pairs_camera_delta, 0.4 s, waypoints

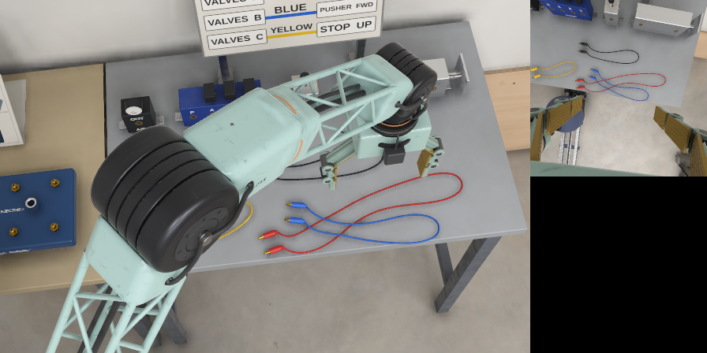R 214 -3 1396, 4 42 91, 99 -14 2, 163. Camera 2426, -4 -42 -90

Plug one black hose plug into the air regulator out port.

position x=-59 y=-22 z=+69 rotation rx=-1.0 ry=-8.2 rz=-17.5 grip=-69
